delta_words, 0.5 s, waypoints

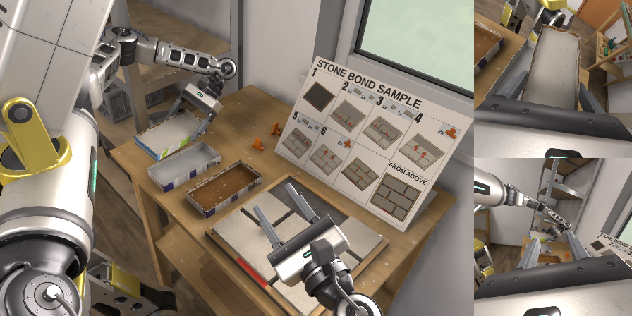R 65 456 406, -45 -13 88, 81 -49 33, 52. L -159 629 845, -60 60 -53, -75 -19 63, 93. Base. Camera 726, 0 66 75, 100 0 0

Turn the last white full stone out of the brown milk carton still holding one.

R right 2 up 22 away 88 tipaway 8 cw 3 tipright 45 L right 74 up 75 near 112 tipaway 8 ccw 19 tipleft 23 close 14 B500500500
